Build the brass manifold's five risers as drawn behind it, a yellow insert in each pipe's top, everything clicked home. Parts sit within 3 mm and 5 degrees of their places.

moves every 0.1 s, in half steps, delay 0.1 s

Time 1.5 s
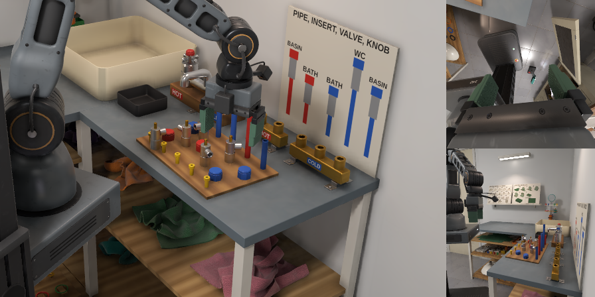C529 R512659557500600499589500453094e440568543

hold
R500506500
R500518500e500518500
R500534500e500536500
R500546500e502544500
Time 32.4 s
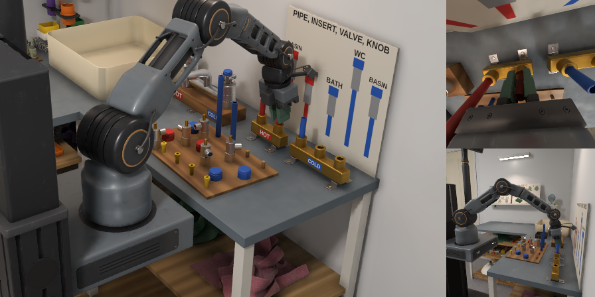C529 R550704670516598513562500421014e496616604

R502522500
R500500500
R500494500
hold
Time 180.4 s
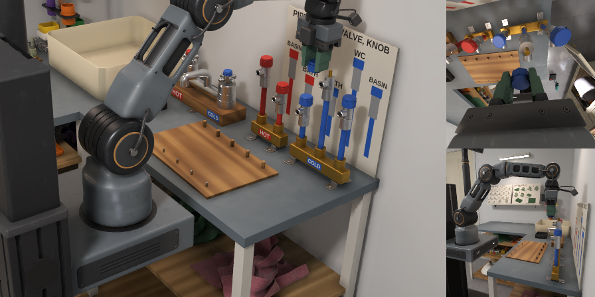C529 R565651636500600500563500422031e498602584

R533506510
R512514503
R502512502
R500508500
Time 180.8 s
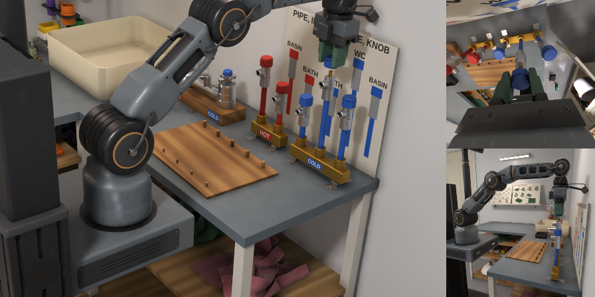C529 R573650638500600500562500421031e505609588

hold
hold
hold
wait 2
R502502500
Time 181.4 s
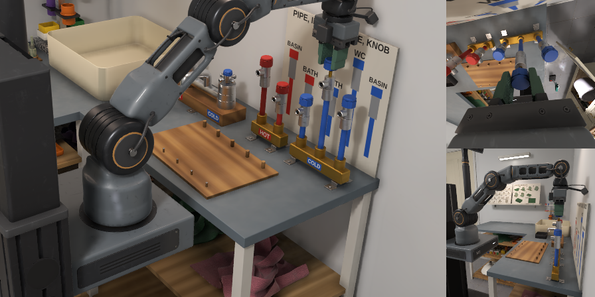C529 R572651638500600500562500421031e505609588

R504506500
R502508500
R500510500
R500514500
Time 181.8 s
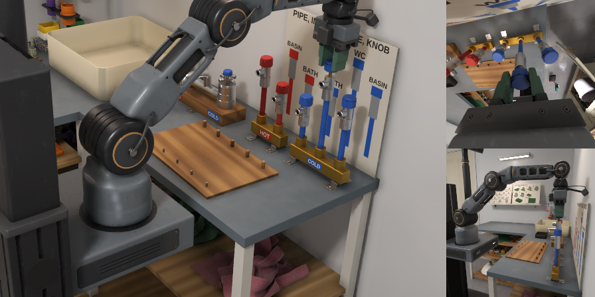C529 R573653638500600500562500421031e505610588

R500520500
R500522500
R500522500
R500530500500502500500
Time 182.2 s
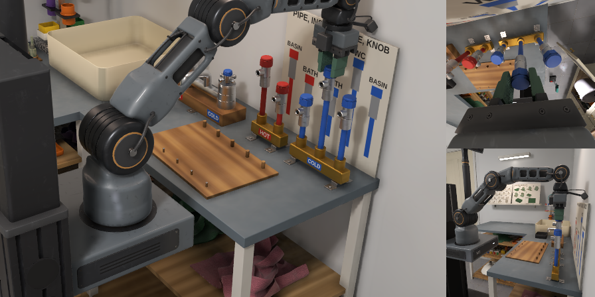C529 R573656638500600500562500421031e505609588

R500540500
R500520500
R502496500
R502492500
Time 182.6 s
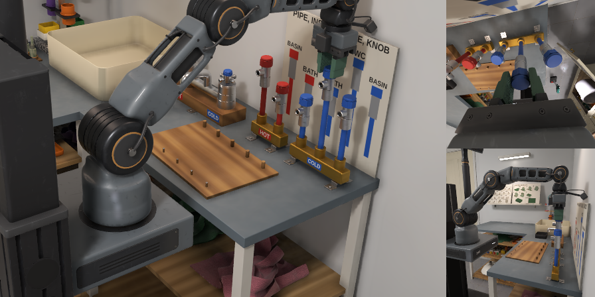C529 R573657638500600500561500421031e504609588

R500490500
hold
hold
R500492500502500498513
R500494500
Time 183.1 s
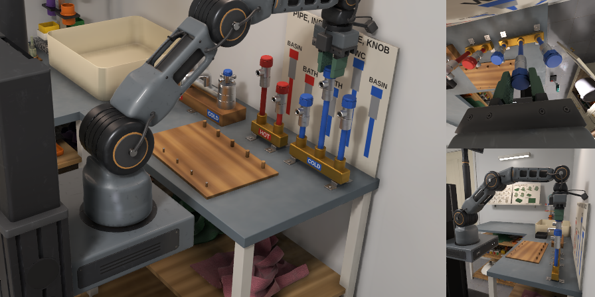C529 R573657638500600499561500421031e505610588

hold
R500494500500500500500
hold
hold
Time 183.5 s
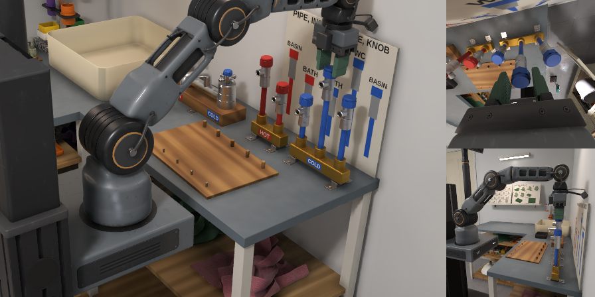C529 R573655638500600500561500421044e505609588

hold
R500496500
R498486498
R494474495
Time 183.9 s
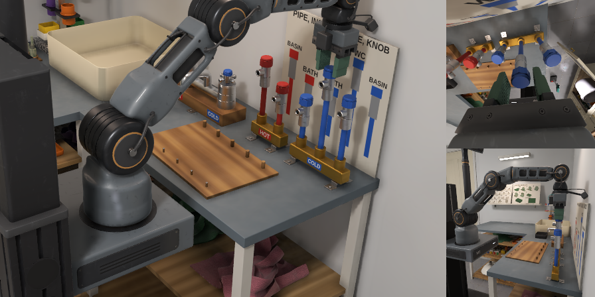C529 R573655638500600500561500421044e505609588

R476458481
R452450464500500500526
R427454447
R414466438
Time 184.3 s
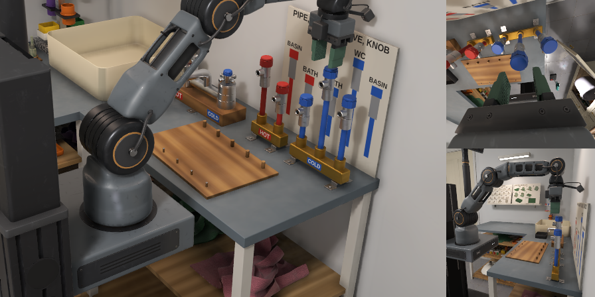C529 R567647634500600500561500421044e499602584

R412474438
R418480440
R429486450
R442492459
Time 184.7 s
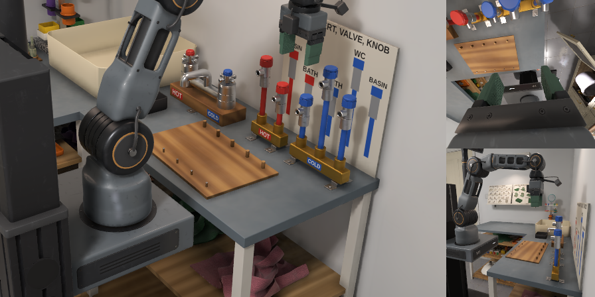C529 R547641619500600501561500421070e477587568

R459500471
R474508481
R489508491
R496504496
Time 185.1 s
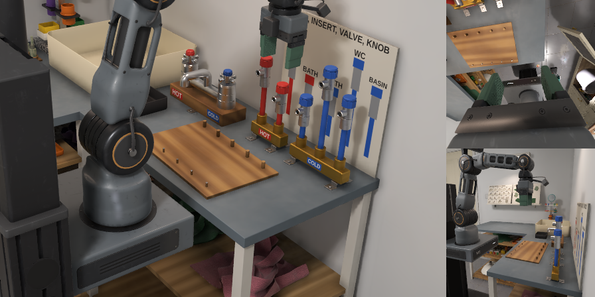C529 R539641613500600500561500421070e471585564

R500502500
hold
hold
hold
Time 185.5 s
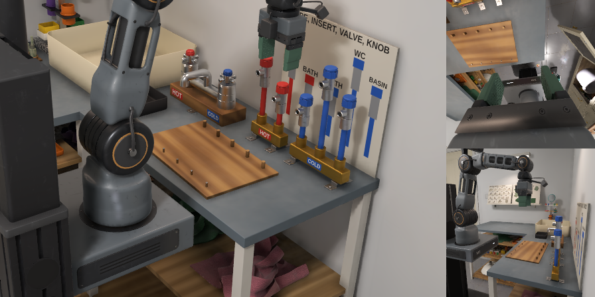C529 R539642613500600500561500421070e471585563

hold
hold
hold
hold
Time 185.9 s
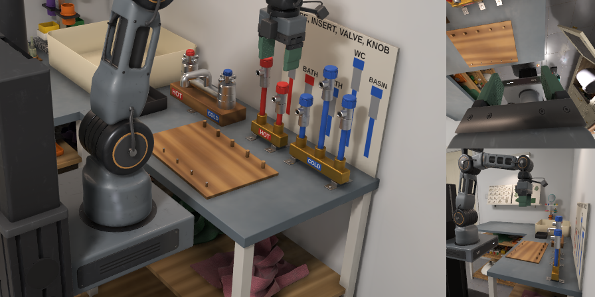C529 R539642613500600500561500421070e471585563

hold
